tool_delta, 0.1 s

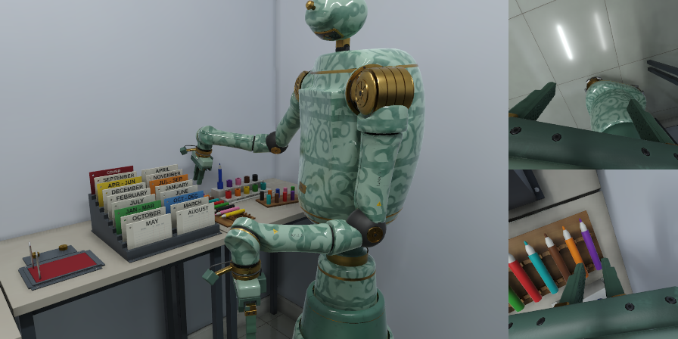R -248 417 1611, -25 94 21, -52 -32 80, 26. L -23 547 793, 0 100 0, -18 0 98, 110. Base. Camera 1321, 0 23 97, 100 1 0

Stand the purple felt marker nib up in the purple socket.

R513502531500483491500 L500500500 B500500500
